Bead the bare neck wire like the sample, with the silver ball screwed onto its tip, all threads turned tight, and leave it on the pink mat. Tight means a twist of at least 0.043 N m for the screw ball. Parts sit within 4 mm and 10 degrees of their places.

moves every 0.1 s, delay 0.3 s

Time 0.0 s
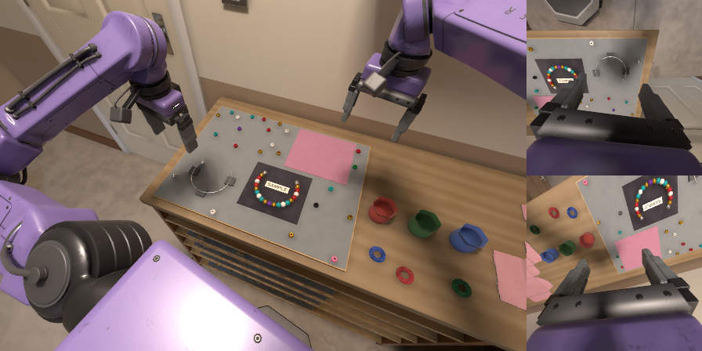C555 R552588343500600500416500554094e566530261 L446604349500600500416500554094e383579302 E533555

hold
B500500502
B500500506
B500500512
B500500519
B500500526
L499500500 B500500533
R499500500 B500500538
L499500499 B500500544
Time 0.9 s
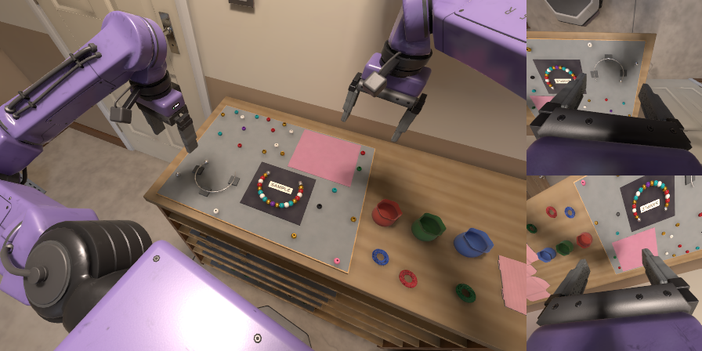C555 R552588343500600500416500554094e566530261 L446604349500600500416500554094e382579301 E533555

R499500500 B500500549
L499500499 B500500555
B500500559
B500500564
R499499500 B500500568
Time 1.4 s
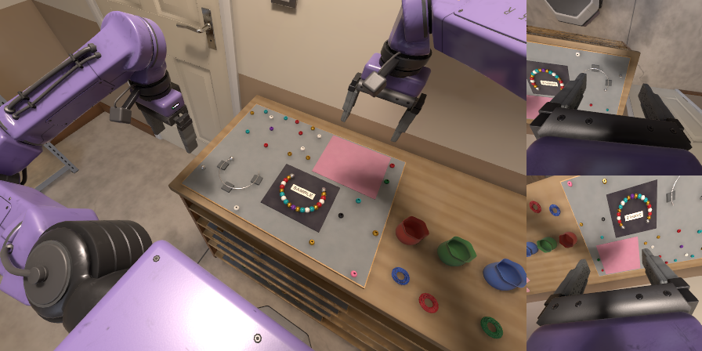C555 R551588343500600500416500554094e565530262 L446604349500600500416500554094e381579300 E533555

B500500573
B500500576
B500500579
L499499499 B500500582
B500500585
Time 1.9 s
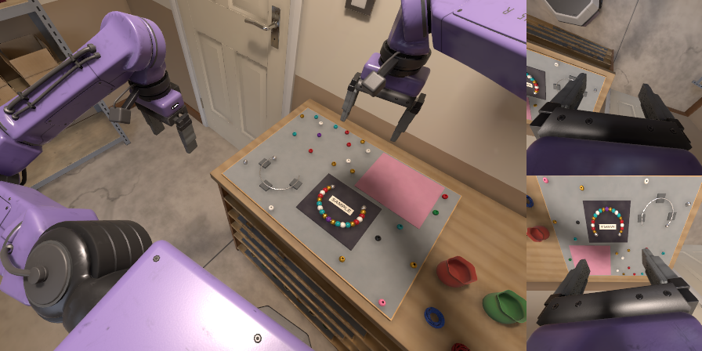C555 R551588343500600500416500554094e565530263 L445604349500600500416500554094e381579299 E533555

B500500587
B500500588
L500500500 B500500589
R500500500 B500500590
B500500590
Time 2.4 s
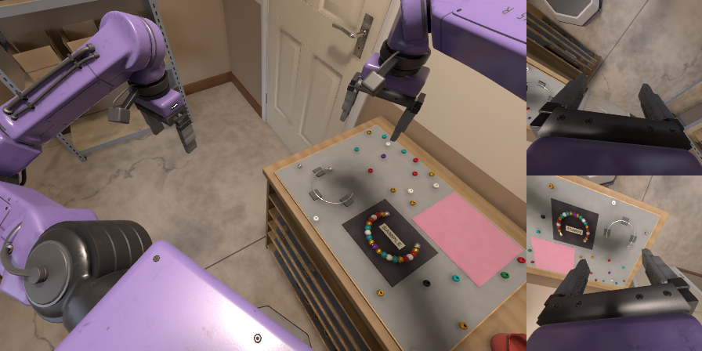C555 R551588343500600500416500554094e565530263 L445604349500600500416500554094e380579298 E533555

B500500589
B500500588
B500500587
B500500586
B500500583
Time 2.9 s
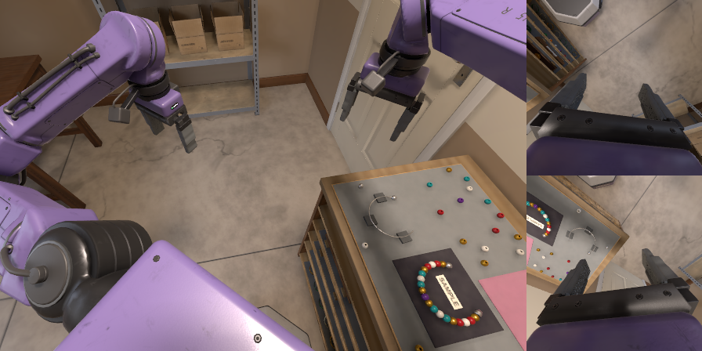C555 R551588344500600500416500554094e565530263 L445604349500600500416500554094e380579298 E533555

B500500580
B500500577
B500500574
B500500569
B500500565
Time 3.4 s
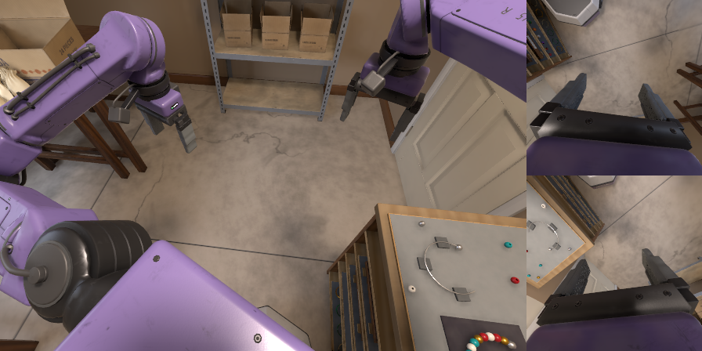C555 R551588344500600500416500554094e565530263 L445604349500600500416500554094e381579299 E533555

R501500499 B500500560
B500500556
L501500500 B500500550
B500500544
B500500538
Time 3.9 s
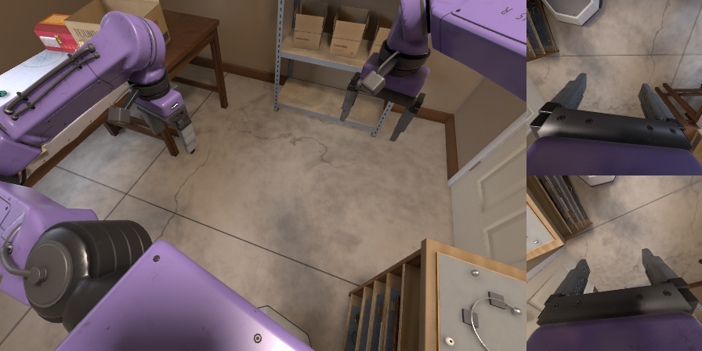C555 R551588343500600500416500554094e565530262 L445604349500600500416500554094e381579300 E533555

B500500533
R501500499 B500500527
L501499500 B500500521
B500500514
R502500499 L502499500 B500500507
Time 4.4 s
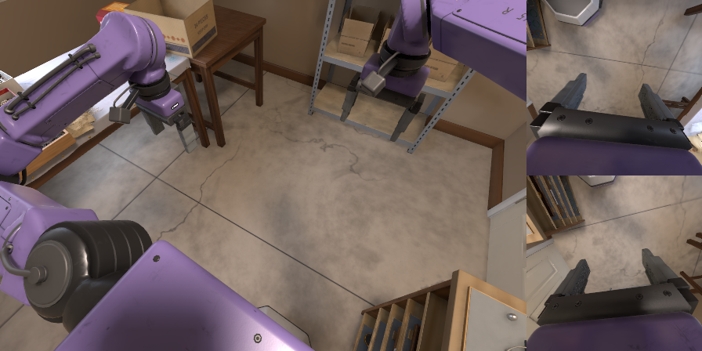C555 R551588343500600500416500554094e566530261 L446604349500600500416500554094e382579301 E533555

B504500502
B514500500
B529500500
B543500500
B554500500
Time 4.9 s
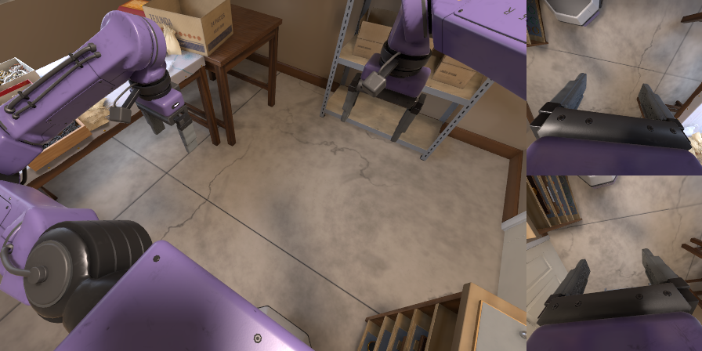C555 R552588343500600500416500554094e568530262 L446604350500600500416500554094e384579304 E533555

B560500501
B561500501
L500500499 B557500501
B549500500
B537500500
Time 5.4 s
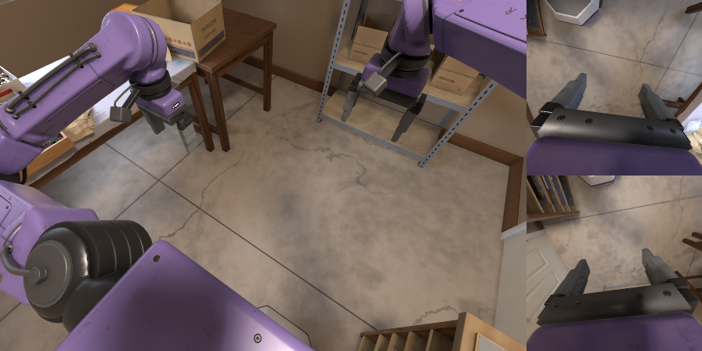C555 R552588343500600500416500554094e568530263 L446604349500600500416500554094e384579305 E533555

B521500500
B507500499
B500500493
B499500483
B499500472
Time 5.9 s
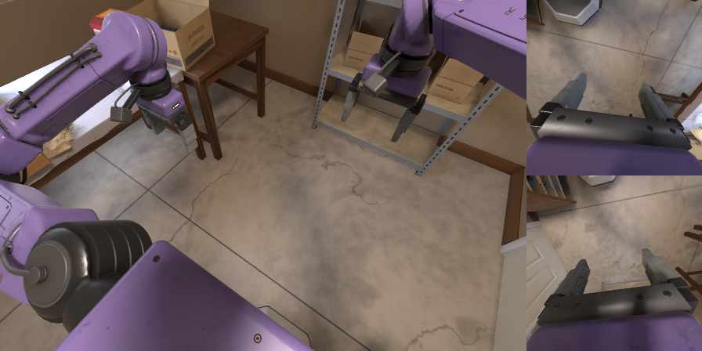C555 R551589343500600499416500554094e565530259 L446604349500600499416500554094e382579301 E533555

B500500462
R504501502 L504500502 B500500453
B500500445
B500500438
R501499498 B500500432
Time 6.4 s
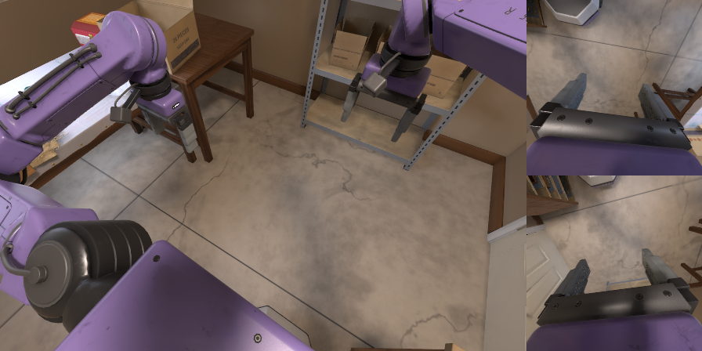C555 R552588343500600500416500554094e567530259 L446604349500600500416500554094e385579304 E533555

L501500500 B500500426
B500500422
R501500499 B500500418
B500500416
B500500414
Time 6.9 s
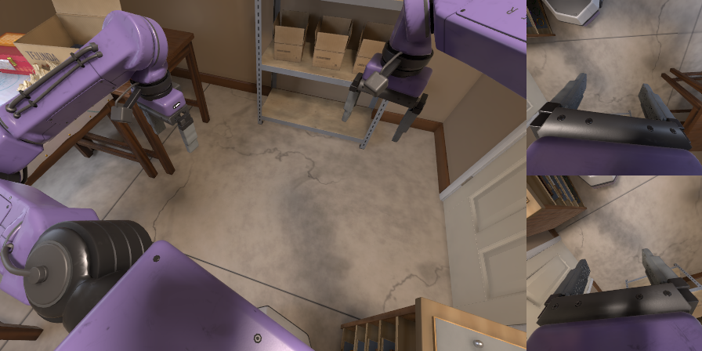C555 R552588343500600500416500554094e568530258 L446604349500600500416500554094e386579306 E533555

B500500415
B500500416
B500500419
B500500423
B500500428
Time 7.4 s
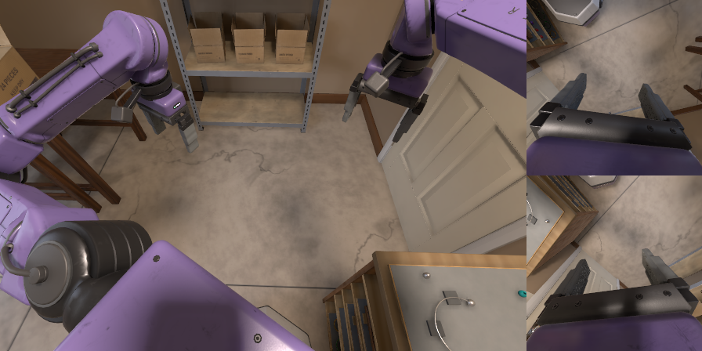C555 R552588343500600500416500554094e568530258 L446604349500600500416500554094e386579306 E533555

B500500434
R499500500 B500500440
B500500448
B500500457
L499500499 B500500466
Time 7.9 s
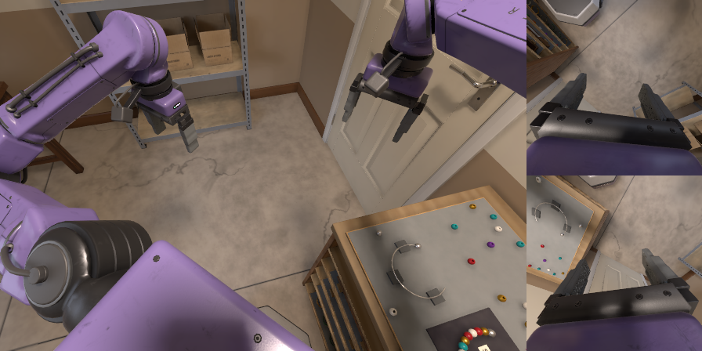C555 R552588343500600500416500554094e567530259 L446604349500600500416500554094e385579305 E533555

B500500475
R499500500 B500500485
R498500501 L498500500
hold
hold
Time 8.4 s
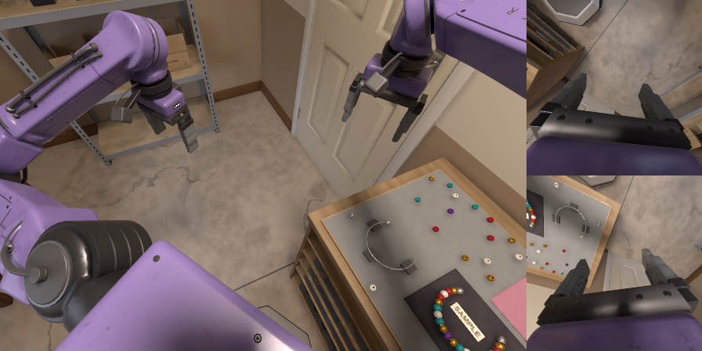C555 R552588343500600500416500554094e567530260 L446604349500600500416500554094e383579303 E533555

hold
hold
hold
R500497500e500497500 L500496500e500497500
R500489500e500489500 L500489500e500489500
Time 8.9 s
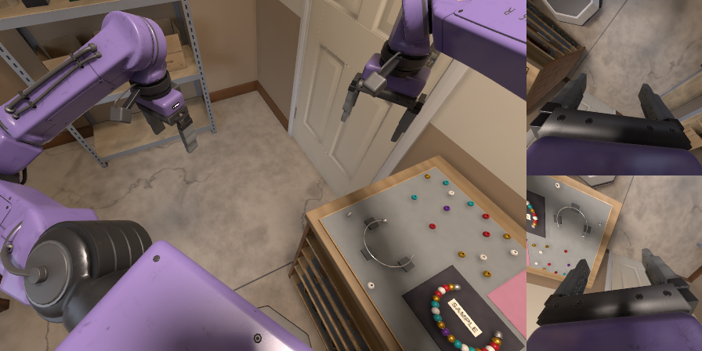C555 R552588343500600500416500554094e567530261 L446604349500600500416500554094e383579302 E533555

R500479500e500480500 L500480500e500480500
R500472499e500474500 L500472499e500473500
R500469499e499472500 L500469499e500472501
R500472499e500473500 L500472499e500473500
R500479500e500477500 L500480500e500478499
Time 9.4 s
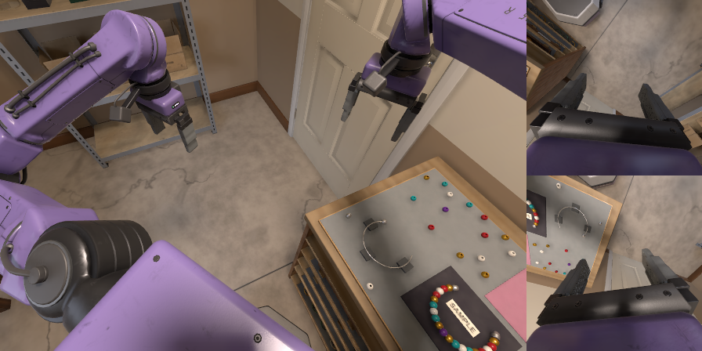C555 R552588343500600500416500554094e566529260 L446604349500600500416500554094e383578302 E533555

hold
hold
hold
hold
hold
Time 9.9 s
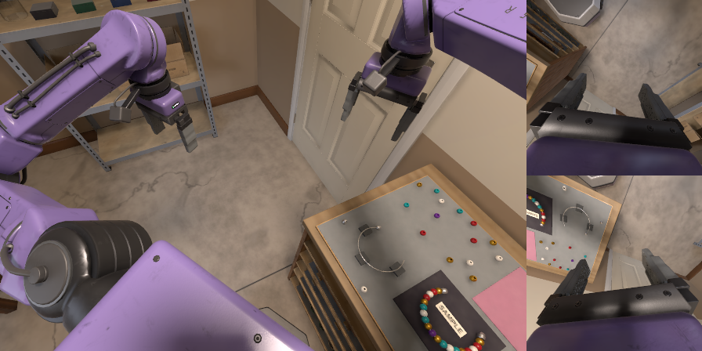C555 R552588343500600500416500554094e566530261 L446604349500600500416500554094e383579302 E533555

E495500
E477501
E448503
E413505
E382506
E360507
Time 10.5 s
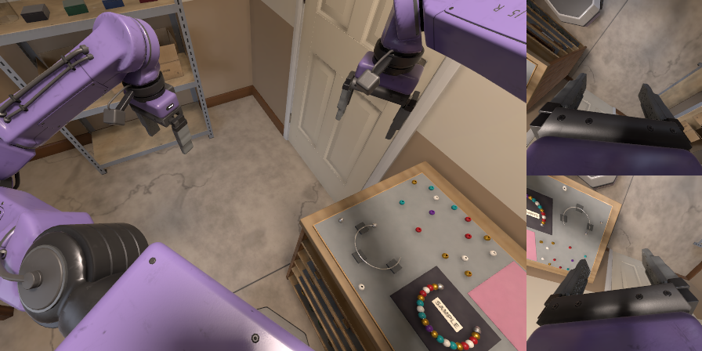C555 R543588347500600500412500548094e564530266 L437604345500600500412500548094e378579294 E529555

E350508
E353508
E369507
E396505
E432503
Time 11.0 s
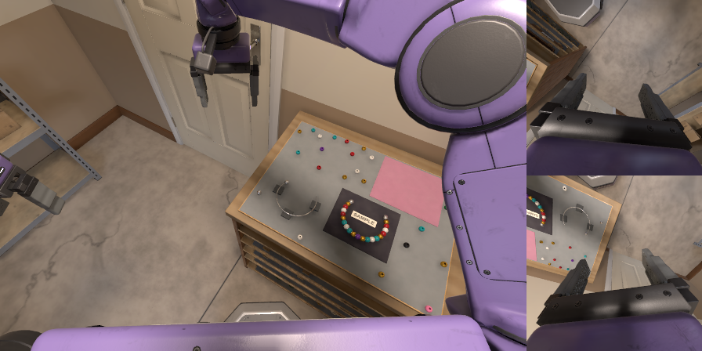C557 R460587351500600500402500481094e528529301 L380603282500600500402500481094e367578205 E489557

hold
hold
hold
hold
hold
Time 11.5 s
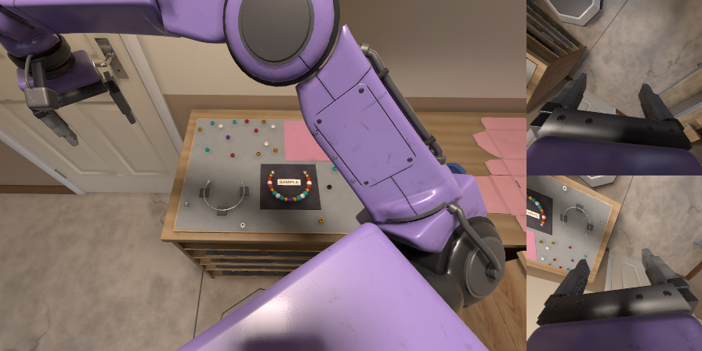C558 R420587330500600500415500447094e501529308 L370603236500600500416500447094e386578160 E468558

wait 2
R501500501
R503502504500502500500
R506505510499506500500
R511508516499510500500e510503514
R516512523498514501500e515504521
R521517529498518501500e520506527
R526521534497522501500e525509531
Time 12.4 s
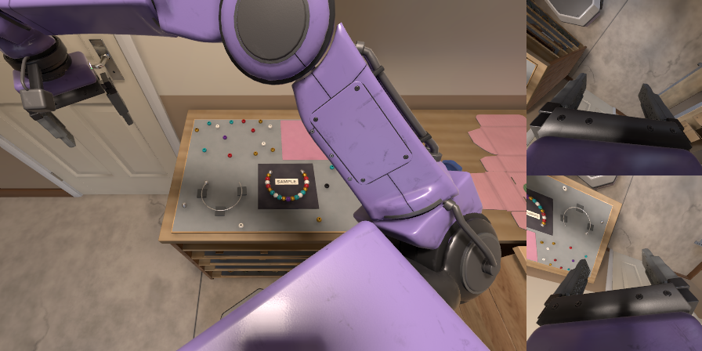C558 R421588331500600500414500449094e502529310 L370603236500600500416500446094e387578159 E468558

R531526537497526501500e530512534
R536531540497529501500e536515536
R541535541496532502500e542519538
R546540541496535502500e548523538
R550543540495538503500e554528537
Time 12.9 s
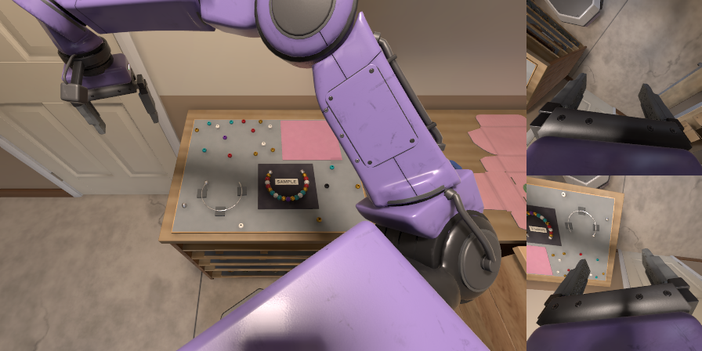C558 R430596344498600496403497476094e513533323 L370603236500600500416500446094e387578159 E468558

R554546537495541503500e559532534
R557548534495543503500e564536529
R560549530495545504500e568538523
R562548526496546505500e572541516
R564546521496548506500e575539507
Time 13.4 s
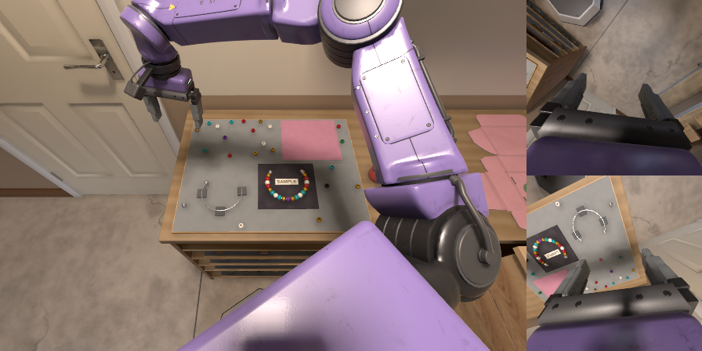C558 R450613360491599492404494529094e535545338 L370603236500600500416500446094e387578159 E468558

R565543517496549506500e576539498
R566540513496549507500e576538489
R565535510496549508500e573535481
R565530506497548509500e573531472
R564524503497547509500e568526466
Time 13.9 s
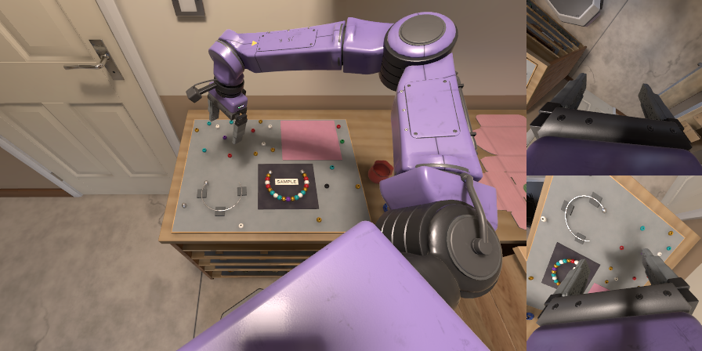C558 R475633370479598496444491582094e565561341 L370603236500600500416500446094e387578159 E468558

R562519501498546509500e563522461
R560514499498544509500e556517456
R556509497499541510500
R552505495500538509500
R548501494501535509500e539505453
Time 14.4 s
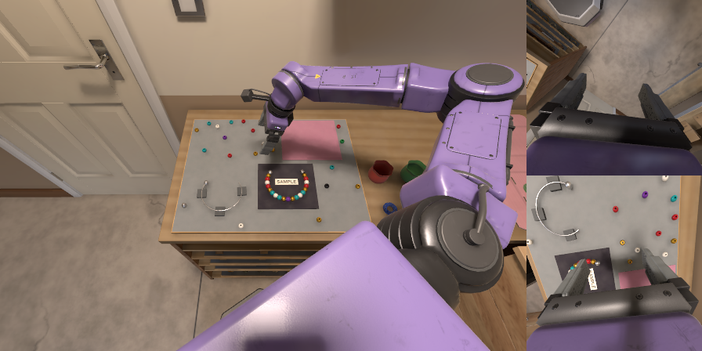C558 R502644372468594510509492599094e593572327 L370603236500600500416500446094e386578159 E468558

R543499493501531508500e532500457
R538496493501527507500e526496461
R533496493501523506500e520495465 L500500500
R527495494501519505500e516495469
R521495495501515504500e512496475
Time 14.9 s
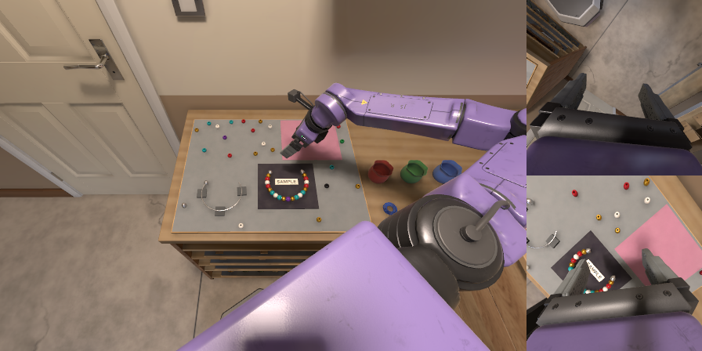C558 R522646370466590528558496582094e609574308 L370603236500600500416500446094e386578159 E468558

R515496496501511503500e508497482
R510498498501507502500
hold
hold
hold
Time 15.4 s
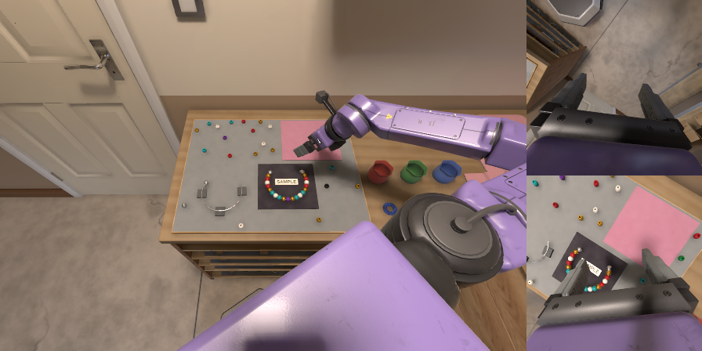C558 R532644368468587538576500565094e614573298 L370603236500600500416500446094e386578159 E468558

hold
L501500501
L503500503500501498500
L508500507501502496500
L514501512502503492500
L521501518503504488500
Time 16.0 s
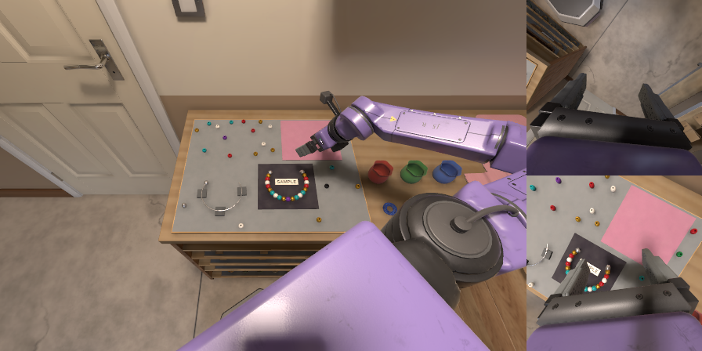C558 R533644368468587539577500564094e614573297 L370603236500600500416500446094e386578159 E468558

L529500524504505483500
L537499530505506479500
L544496536506506476500
L550492541507506472500
L555487547509505468500
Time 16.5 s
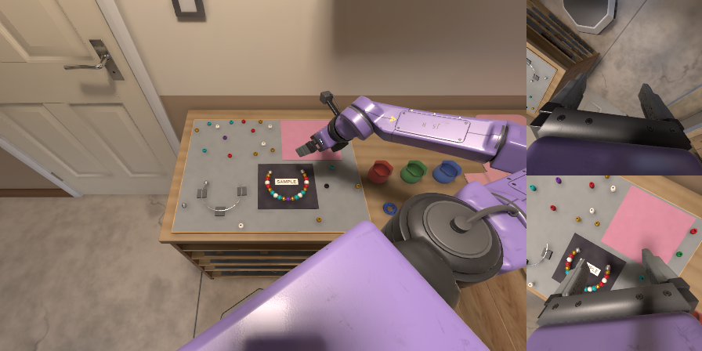C558 R533643368468587539577500564094e614573297 L379603244518598504414518452094e383575163 E468558

L560482552510503465500
L562476558510501462500
L562470563510498460500e483489540
L560465570510495458500e484493544
R500500500 L556462577509490457500e485500550
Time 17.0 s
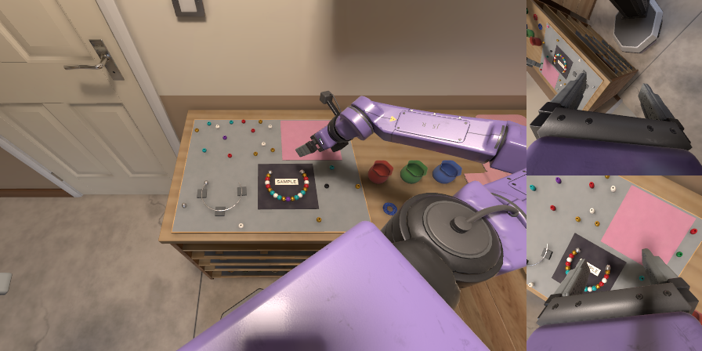C558 R533643368468587539577500564094e614573297 L402598263559580511429559462094e377569174 E468558

L549461585507486456500e487502553
L541464592504480457500e490505555
L532471598501476459500e494509557
L523482603497471462500e498511558
L516498606492468465500e502516560
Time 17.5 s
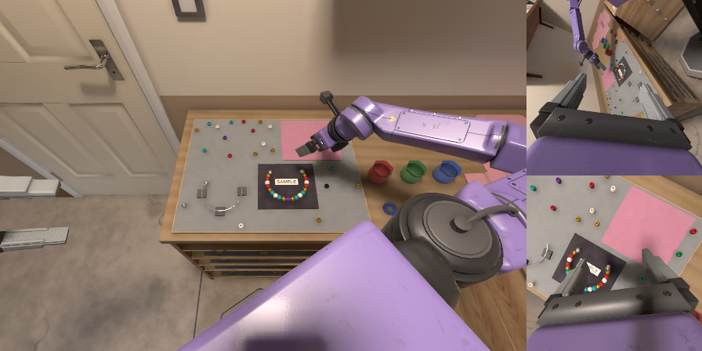C558 R533644368468587539577500564094e614573297 L424584295591531528480591464094e371568195 E468558

L510516606485465469500e507520561
L508538601479465473500e511523559
L510559593473465478500e516528557
L515580581467467483500e521532555
L523595566462471488500e526533553
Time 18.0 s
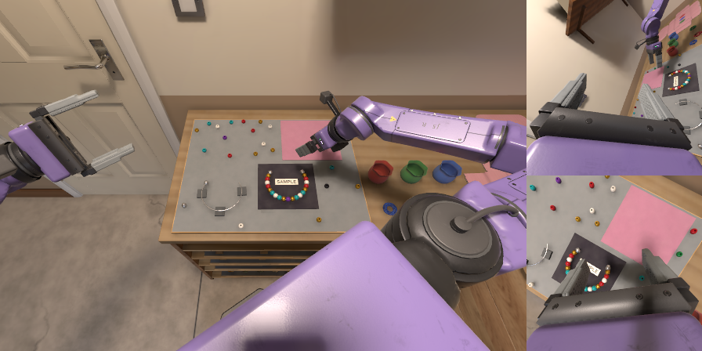C558 R533644368468587539577500564094e614573297 L432583337577495564540581458094e372573221 E468558

L530603548458475492500e530532550
L534602532457479495500e532527546
L534594518456482499500e533521542
L529579508457485502500e533512539
L523562501459487504500e532503536
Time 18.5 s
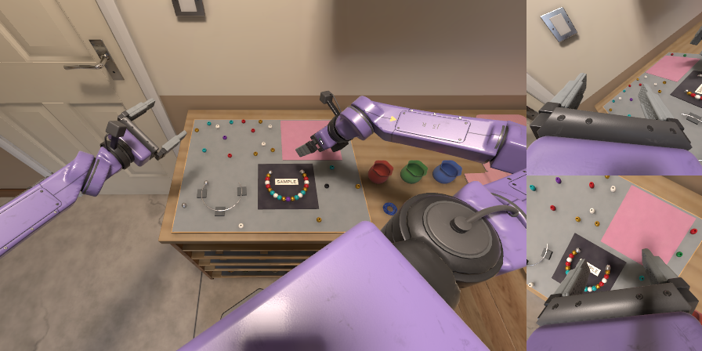C558 R533643368468587539577500564094e614573297 L441619364547524585572546447094e382585243 E468558

L519548495462489505500e531495534
L518536489465490506500e530490531
L517528484467492506500e529488528
L515521480469493506500e528487525
L511516477471495506500e525487521
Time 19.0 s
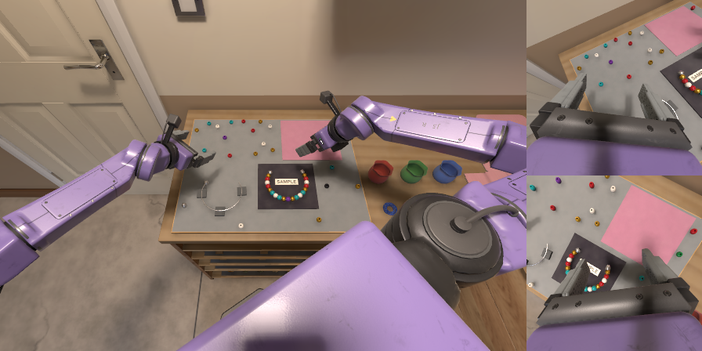C558 R533643368468587539577500564094e614573297 L451645365531569565581517444094e395587258 E468558

L505511478475496507500e521487516
L499507479478497508500
L494504481481497508500
L492501484484498507500
L491499487488498505500
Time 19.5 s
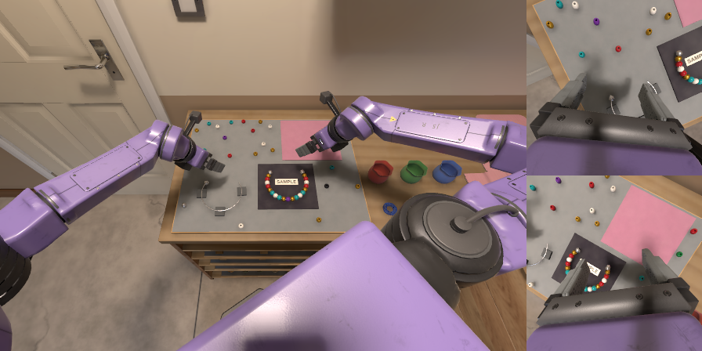C558 R533644368468587539577500564094e614573297 L455652357519592535584503446094e405582266 E468558

L492499490491499504500
L495499493494499503500
L497499496
hold
hold
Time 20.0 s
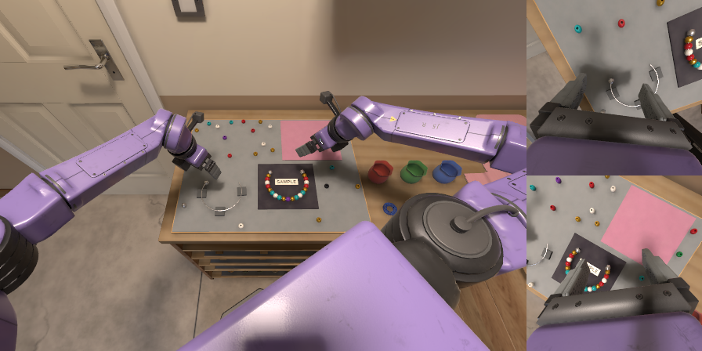C558 R533644368468587539577500564094e614573297 L452652352512597519585500448094e408578269 E468558

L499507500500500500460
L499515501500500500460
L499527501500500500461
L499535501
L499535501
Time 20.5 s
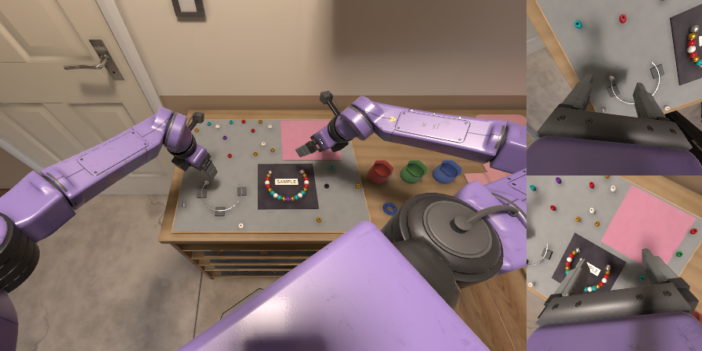C558 R533644368468587539577500564094e614573297 L451654351511598518586500448054e409579269 E468558

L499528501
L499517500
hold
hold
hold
